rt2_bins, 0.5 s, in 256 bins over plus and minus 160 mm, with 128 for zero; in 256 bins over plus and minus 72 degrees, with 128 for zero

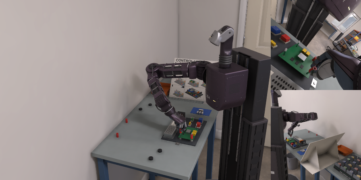R 275 -68 71, -5 -2 -100, -70 71 2, 5, tips 13 30 105, 21 47 106, 5 48 105, -9 36 47, -18 35 43. Base. Camera 975 1242 992, -29 -86 -41, -94 34 -5

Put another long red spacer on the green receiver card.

0 127 128 124 128 128 128 255 128 128 128 128 128 128 128 128 128 128 128 128 128 128 128 128 128 128
